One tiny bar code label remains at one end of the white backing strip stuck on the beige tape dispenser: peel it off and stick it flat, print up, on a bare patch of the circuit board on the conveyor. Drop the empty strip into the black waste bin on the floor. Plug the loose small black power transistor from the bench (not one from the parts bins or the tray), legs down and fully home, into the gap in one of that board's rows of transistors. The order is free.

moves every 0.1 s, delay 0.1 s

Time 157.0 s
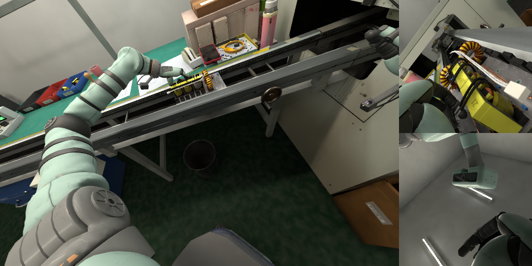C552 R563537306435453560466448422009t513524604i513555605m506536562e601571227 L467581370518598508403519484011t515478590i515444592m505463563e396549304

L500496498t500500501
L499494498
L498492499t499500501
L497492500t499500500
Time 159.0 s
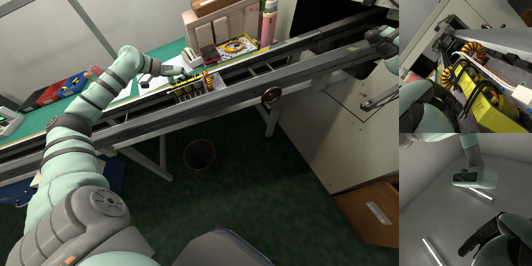C552 R563537306435453560466448422009t513524604i513555605m506536562e601571227 L468581371518598508403519484011t514478591i515444592m505463563e397549304

L500498498
hold
hold
hold
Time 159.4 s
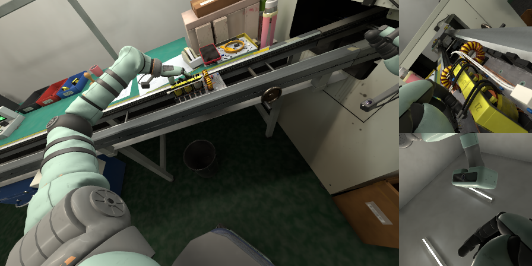C552 R563537306435453560466448422009t513524604i513555605m506536562e601571227 L468581371518598508403519484011t514478591i515444592m505463563e397549305

L499499498
L499500498
L499500498
L499500498
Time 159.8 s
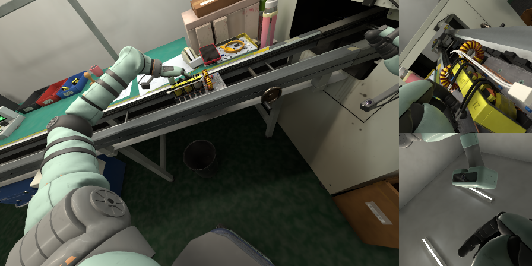C552 R563537306435453560466448422009t513524604i513555605m506536562e601571227 L468581371518598508403519484011t514478591i515444592m505463563e397550304

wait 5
L500500498
hold
L499500499
L498500500
L498500501
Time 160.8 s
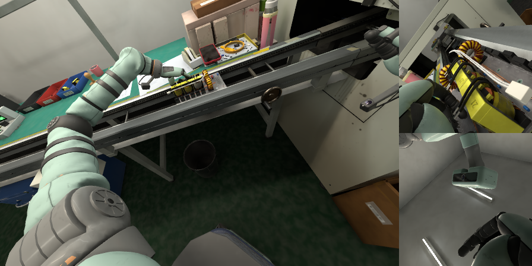C552 R563537306435453560466448422009t513524604i513555605m506536562e601571227 L467582371518598508403519484010t515477590i515444592m505463563e397550305

L498500501t500502502
hold
Lt499503502
Lt498503502
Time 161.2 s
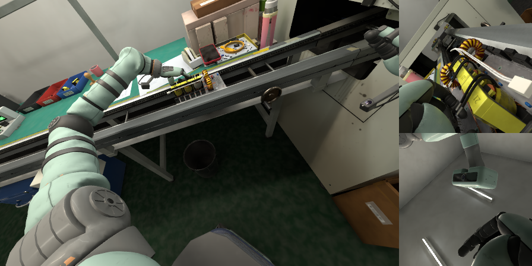C552 R563537306435453560466448422009t513524604i513555605m506536562e601571227 L467582372518598508403519484010t516476590i515444592m505463563e397550305

Lt498504502
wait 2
L498501500502501501500t497505502
L497500500504501501500
L497500500505500500500
L497500500505500500500t497505501
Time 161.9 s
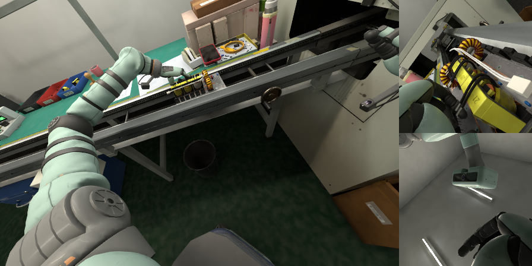C552 R562537306435453560466448422009t513524604i513555605m506536562e601571227 L467581372517598511403518485010t515476590i515444592m505463563e397550305

L498501500
hold
Lt499504502
hold
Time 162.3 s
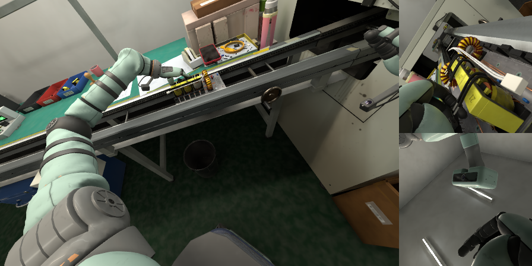C552 R563537306435453560466448422009t513524604i513555605m506536562e601571227 L466581372517597515403519485012t513478590i515444592m505463563e396550304

hold
Lt500504502
hold
hold
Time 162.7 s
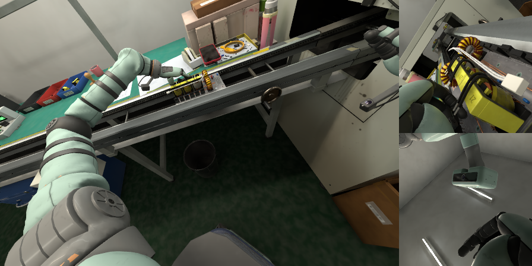C552 R563537306435453560466448422009t513524604i513555605m506536562e601571227 L466581372517597515403519485012t513478590i515444592m505463563e396550304

L499501499
hold
hold
L499499499t500503501
L499498498
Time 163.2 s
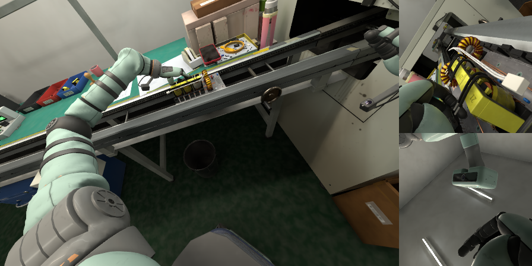C552 R563537306435453560466448422009t513524604i513555605m506536562e601571227 L466581372517597515403519485012t514478590i515444592m505463563e396550304

L500497498
L500496498500500500500t500502500
L500496497499500500500t500501499
L500497495497500499500t500500499
